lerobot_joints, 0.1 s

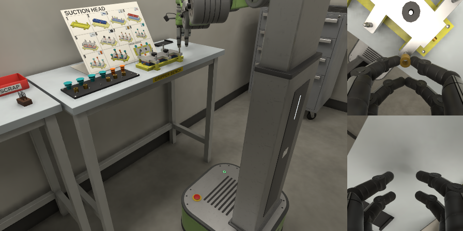R joints 9 10 56 43 126 140 -13, 573 -279 954, 0 0 -100, -64 77 0, 33, tips 19 -24 147, 18 25 147, -18 24 147, -18 -24 147. L joints -39 -4 66 49 123 144 -68, 430 -89 949, 0 0 -100, 63 -78 0, 11, tips 18 14 146, 18 -14 146, -18 -6 143, -18 6 143. Torso joints 756. Base. Camera -378 822 1258, 60 -62 -51, -73 -69 -2
{"right_j1.pos": 9.3, "right_j2.pos": 9.7, "right_j3.pos": 56.1, "right_j4.pos": 43.4, "right_j5.pos": 126.0, "right_j6.pos": 140.1, "right_j7.pos": -13.4, "right_grip.pos": 26, "right_thumb_x.pos": 18.5, "right_thumb_y.pos": -24.5, "right_thumb_z.pos": 146.9, "right_index_x.pos": 18.4, "right_index_y.pos": 24.8, "right_index_z.pos": 146.8, "right_middle_x.pos": -18.4, "right_middle_y.pos": 24.0, "right_middle_z.pos": 146.8, "right_ring_x.pos": -18.4, "right_ring_y.pos": -24.0, "right_ring_z.pos": 146.6, "left_j1.pos": -39.4, "left_j2.pos": -4.4, "left_j3.pos": 66.0, "left_j4.pos": 49.2, "left_j5.pos": 123.2, "left_j6.pos": 143.7, "left_j7.pos": -68.5, "left_grip.pos": 9, "left_thumb_x.pos": 18.4, "left_thumb_y.pos": 13.6, "left_thumb_z.pos": 146.0, "left_index_x.pos": 18.4, "left_index_y.pos": -13.7, "left_index_z.pos": 146.1, "left_middle_x.pos": -18.4, "left_middle_y.pos": -6.3, "left_middle_z.pos": 143.1, "left_ring_x.pos": -18.4, "left_ring_y.pos": 6.4, "left_ring_z.pos": 143.1, "t1.pos": 756.3, "forward.pos": 0.0, "left.pos": 0.0, "turn_left.pos": 0.0}

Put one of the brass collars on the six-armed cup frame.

{"right_j1.pos": 9.4, "right_j2.pos": 9.8, "right_j3.pos": 56.1, "right_j4.pos": 43.4, "right_j5.pos": 126.0, "right_j6.pos": 140.1, "right_j7.pos": -13.4, "right_grip.pos": 26, "right_thumb_x.pos": 18.6, "right_thumb_y.pos": -24.5, "right_thumb_z.pos": 147.0, "right_index_x.pos": 18.4, "right_index_y.pos": 24.7, "right_index_z.pos": 146.9, "right_middle_x.pos": -18.4, "right_middle_y.pos": 23.9, "right_middle_z.pos": 146.8, "right_ring_x.pos": -18.4, "right_ring_y.pos": -24.3, "right_ring_z.pos": 146.7, "left_j1.pos": -39.5, "left_j2.pos": -4.2, "left_j3.pos": 64.9, "left_j4.pos": 49.7, "left_j5.pos": 123.9, "left_j6.pos": 142.8, "left_j7.pos": -67.8, "left_grip.pos": 0, "left_thumb_x.pos": 18.4, "left_thumb_y.pos": 4.5, "left_thumb_z.pos": 142.4, "left_index_x.pos": 18.4, "left_index_y.pos": -0.8, "left_index_z.pos": 141.2, "left_middle_x.pos": -18.4, "left_middle_y.pos": -2.9, "left_middle_z.pos": 141.5, "left_ring_x.pos": -18.4, "left_ring_y.pos": 2.9, "left_ring_z.pos": 141.5, "t1.pos": 756.3, "forward.pos": -0.1, "left.pos": 0.0, "turn_left.pos": 0.0}
